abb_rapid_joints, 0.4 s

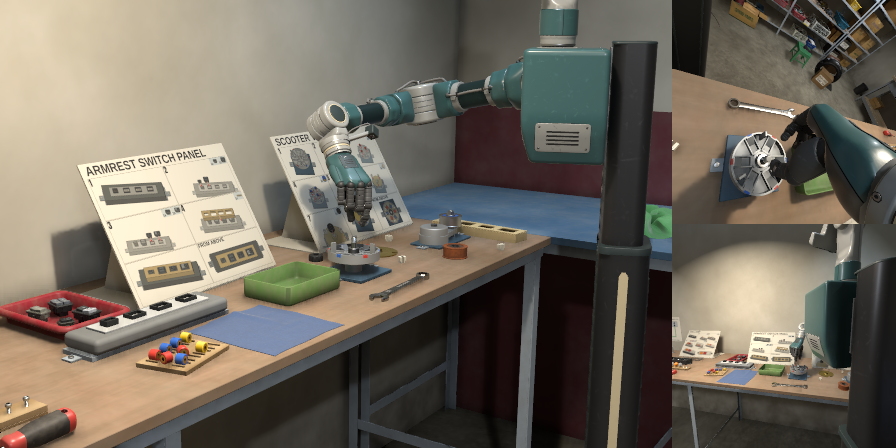R joints 77 26 -87 89 113 -76 -74, 448 45 124, 0 -2 -100, -67 74 -1, 19, tips 15 23 124, 15 71 125, 7 43 74, -10 39 65, -21 39 59. Torso joints 731. Base. Camera 8 1908 515, 25 -95 -21, -97 -25 0
MoveAbsJ [77.1,25.6,-87.2,89.2,113.3,-75.7,-73.9], vmax, fine, tool0;
g_MoveTo 18.6;
Set_thumb [15.0,23.3,124.1];
Set_index [15.3,70.5,124.7];
Set_middle [6.5,43.2,73.9];
Set_ring [-9.9,39.4,65.2];
Set_little [-21.2,39.2,59.2];
Set_torso [731.5];
Set_base [0.0,0.0,0.0];

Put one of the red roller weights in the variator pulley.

MoveAbsJ [77.1,25.3,-87.3,88.8,113.3,-75.8,-73.8], vmax, fine, tool0;
g_MoveTo 19.0;
Set_thumb [15.2,23.6,124.1];
Set_index [15.1,70.0,124.8];
Set_middle [6.5,43.5,73.3];
Set_ring [-9.9,40.4,66.0];
Set_little [-21.5,39.2,58.8];
Set_base [2.9,9.9,0.0];
